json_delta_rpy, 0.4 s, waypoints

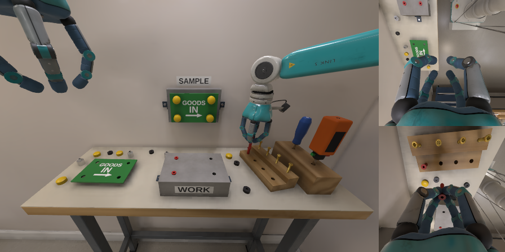R 540 -212 126, -1 0 -100, -78 62 0, 4, tips 0 -9 123, 10 0 122, 0 9 122, -8 0 123. L 359 188 329, 0 -1 -100, -71 -70 0, 30, tips 0 22 123, 22 0 123, 0 -22 123, -22 0 123. Base. Head 0 25. Camera 168 0 348, 91 0 -42, 0 -100 0

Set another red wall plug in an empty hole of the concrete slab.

{"right": {"position": {"x": -21.9, "y": 129.1, "z": 23.4}, "rotation": {"roll": 0.1, "pitch": 0.1, "yaw": -6.3}, "grip": 0.00, "thumb": {"thumb_x": 0.0, "thumb_y": 7.7, "thumb_z": -4.1}, "index": {"index_x": -11.0, "index_y": 0.0, "index_z": -5.8}, "middle": {"middle_x": 0.0, "middle_y": -12.6, "middle_z": -6.9}, "ring": {"ring_x": 11.9, "ring_y": 0.0, "ring_z": -6.9}}, "left": {"position": {"x": -0.1, "y": 0.4, "z": 0.0}, "grip": 0.23, "thumb": {"thumb_x": 0.0, "thumb_y": 0.1, "thumb_z": 0.0}, "index": {"index_x": 0.3, "index_y": 0.0, "index_z": 0.1}, "middle": {"middle_x": 0.0, "middle_y": 0.3, "middle_z": 0.1}, "ring": {"ring_x": -0.3, "ring_y": 0.0, "ring_z": 0.1}}, "head": {"pan": -0.1, "tilt": 0.0}}
